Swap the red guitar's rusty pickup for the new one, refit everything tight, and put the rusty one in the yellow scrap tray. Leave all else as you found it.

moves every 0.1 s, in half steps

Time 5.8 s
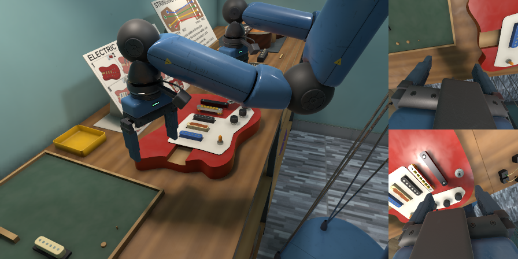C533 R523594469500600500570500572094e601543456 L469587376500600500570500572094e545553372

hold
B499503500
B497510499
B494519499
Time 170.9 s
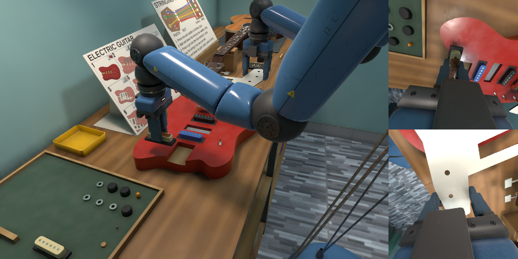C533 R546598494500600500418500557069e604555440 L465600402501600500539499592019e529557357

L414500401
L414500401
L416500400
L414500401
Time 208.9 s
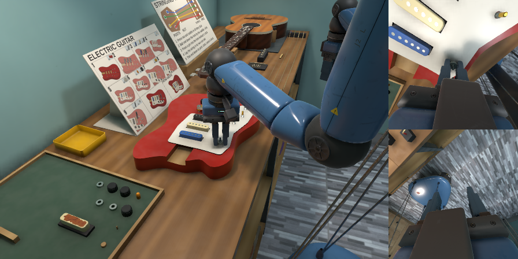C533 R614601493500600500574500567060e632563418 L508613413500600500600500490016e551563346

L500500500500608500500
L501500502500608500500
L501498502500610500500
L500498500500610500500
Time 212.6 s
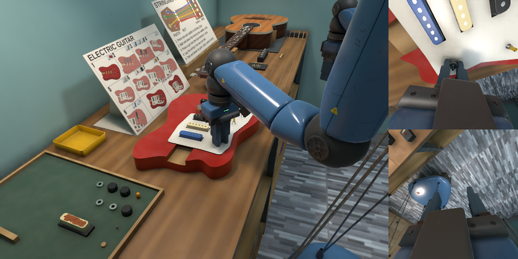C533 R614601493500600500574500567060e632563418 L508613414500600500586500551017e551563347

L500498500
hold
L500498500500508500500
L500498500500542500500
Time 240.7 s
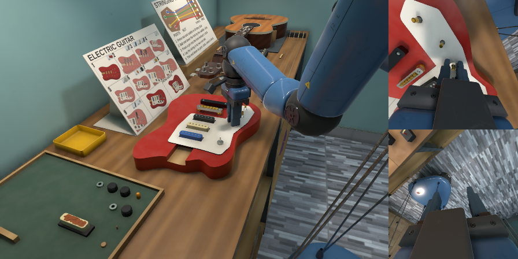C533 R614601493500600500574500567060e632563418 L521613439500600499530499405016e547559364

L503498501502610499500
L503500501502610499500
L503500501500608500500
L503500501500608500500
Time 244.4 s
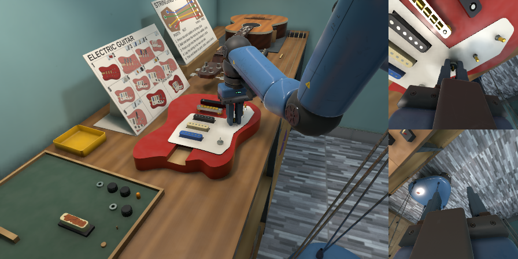C533 R614601493500600500574500567060e632563418 L521613440500600500599500517016e547559364

L500498500500596500500
L500498500500598500500
L500498500500598500500
L499498498500600500500
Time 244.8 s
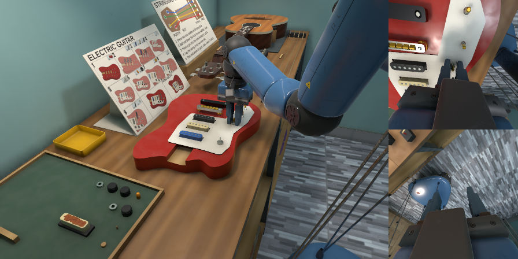C533 R614601493500600500574500567060e632563418 L521613440500600500584500445016e547559364

L497498499500600500500
L498498501500598500500
L498498501500598500500
L498498501500600500500
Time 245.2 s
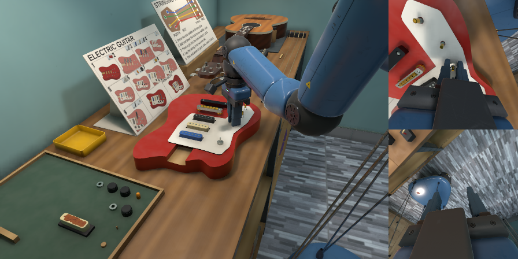C533 R614601493500600500574500567060e632563418 L521613439500600500532500405016e547559364

L498498501502600499500
L501500502502600499500
L501500502501600502500
L500500500501594502500
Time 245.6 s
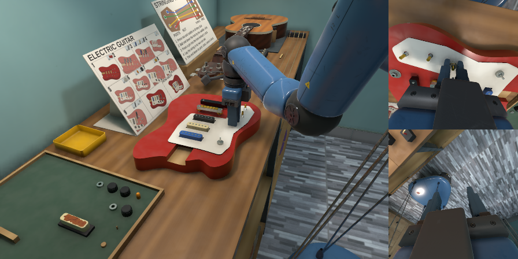C533 R614601493500600500574500567060e632563418 L521613439500600500458500409017e547559364

L500500500500558500500
hold
L500500500500504500500
hold
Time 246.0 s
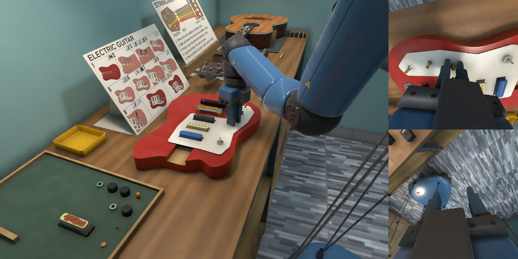C533 R614601493500600500574500567060e632563418 L521613439500600500430500429016e547559364

L500500500500502500514
L500500500500500500510
hold
hold
hold
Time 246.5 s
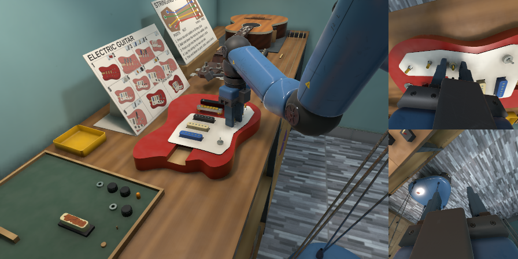C533 R614601493500600500574500567060e632563418 L521613439500600500430500429030e547559364

hold
hold
hold
L502488499
L502474499
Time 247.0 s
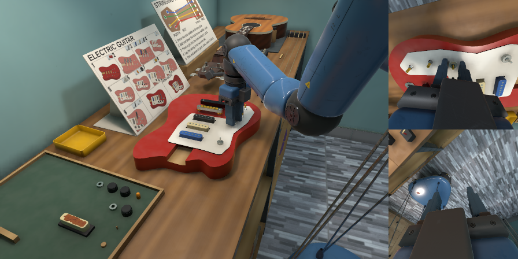C533 R614601493500600500574500567060e632563418 L521611439500600500430500429026e547559364

L500466500
L497462497
L479468480500496500500
L456476462500488500500
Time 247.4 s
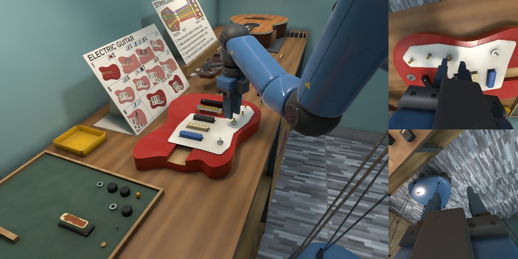C533 R614601493500600500574500567060e632563418 L519605438500600500431500428026e547559364

L438484443500468500500
L426492431500448500500
L423496428500426500500
L423498428500406500500
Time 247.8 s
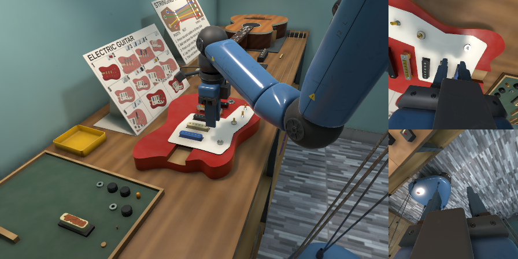C533 R614601493500600500574500567060e632563418 L504602424500600500463500407026e545561357

L421500429500396500500
L423500428497394499500
L423500428497392499500
L421500429498392501500
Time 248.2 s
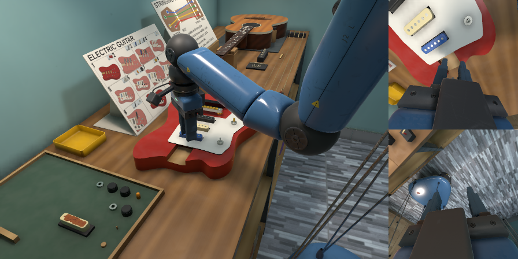C533 R614601493500600500574500567060e632563418 L484602406501600500551500414026e541561353

L421500429498394501500
L421500429498394501500
L421500429498392501500
L421500429498394501500
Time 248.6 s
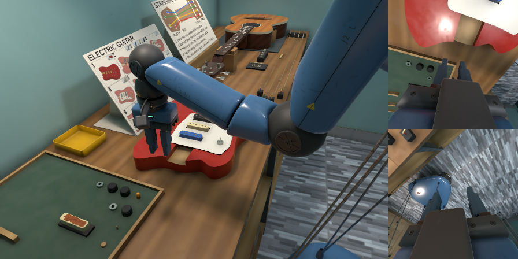C533 R614601493500600500574500567060e632563418 L467602390501600500598499479026e535560351

L421502429498394501500
L421506429498394501500
L424514430499394503500
L427522433499396503500
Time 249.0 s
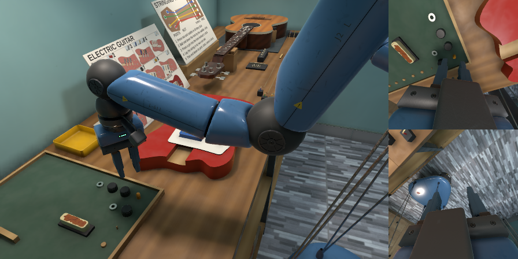C533 R614601493500600500574500567060e632563418 L450605374500600500582500557026e526558349

L438538443500406500500
L452550457500422500500
L472546475498446501500
L490534491499468503500
